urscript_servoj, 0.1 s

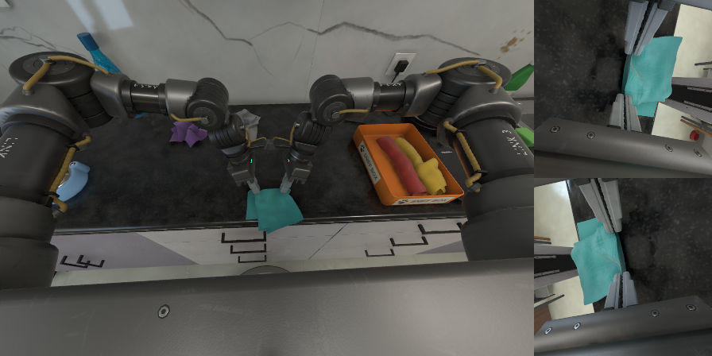R joints 91 24 -97 113 -66 13 91, 409 -75 31, -25 29 -93, 97 4 -25, 3. L joints 94 15 -102 108 -61 14 95, 410 16 31, -25 -29 -92, -97 5 25, 2. Torso joints 688. Base. Head -3 56. Camera 121 -4 521, 56 -3 -83, -5 -100 0
servoj([1.5908, 0.4193, -1.6992, 1.9744, -1.1605, 0.2269, 1.5819]) # right
rq_move(248) # right
servoj([1.6419, 0.2594, -1.7772, 1.8844, -1.0589, 0.2484, 1.6503]) # left
rq_move(251) # left
set_torso([0.688])
set_base([0.000, 0.000, 0.0000])
set_head([-0.0537, 0.9789])

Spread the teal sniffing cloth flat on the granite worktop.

servoj([1.5962, 0.4123, -1.7078, 1.9109, -1.1631, 0.2090, 1.5270]) # right
rq_move(242) # right
servoj([1.6515, 0.2490, -1.7953, 1.8249, -1.0605, 0.2316, 1.6026]) # left
rq_move(255) # left
set_base([0.000, 0.000, -0.0001])
